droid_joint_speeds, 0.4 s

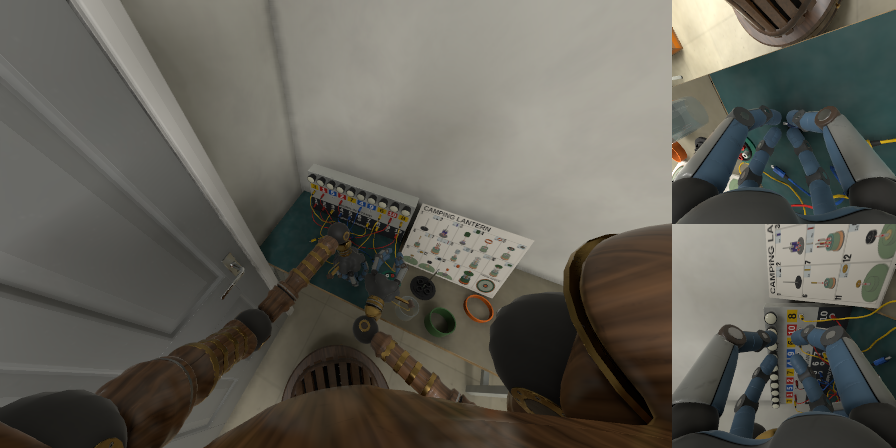R joints -34 -34 -1 113 -94 -72 -34, 453 -300 215, 80 -60 0, 42 57 -71, 35, tips 0 -27 179, 28 0 179, 0 27 179, -28 0 179. L joints -6 21 -43 76 36 -93 -48, 469 -171 24, -29 -23 -93, 7 96 -26, 19, tips 0 19 179, 19 0 179, 0 -19 179, -20 0 179. Torso joints 549. Base. Head -10 54. Camera 105 -15 984, 57 -11 -81, -18 -98 0

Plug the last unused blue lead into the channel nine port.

[0.00, 0.00, 0.00, 0.00, 0.00, 0.00, 0.00, 0.82, 0.000, 0.000, 0.000, 0.000, 0.000, 0.000, 0.000, 0.000, 0.000, 0.000, 0.000, 0.000, 0.00, 0.01, 0.01, 0.04, 0.01, -0.05, 0.02, 0.90, 0.000, 0.000, 0.000, 0.000, 0.000, 0.000, 0.000, 0.000, 0.000, 0.003, 0.001, -0.001, 0.000, 0.000, 0.000, 0.000, 0.00, 0.00]
